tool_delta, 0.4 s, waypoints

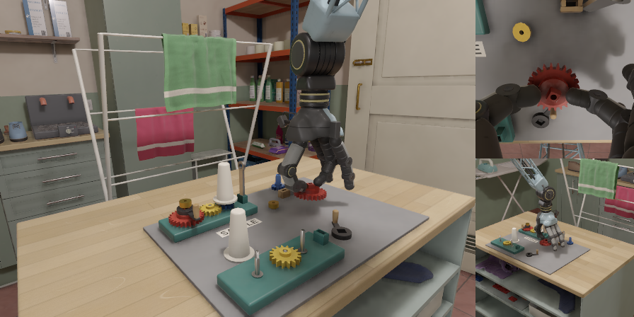R 155 234 614, -1 100 0, 84 0 54, 29, tips 0 -29 158, 30 95 176, 0 24 161, -30 95 176. Camera 1163, -1 26 97, 100 3 0

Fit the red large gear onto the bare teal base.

R463429480500500537486t500507497i500499500m500489495r500500500
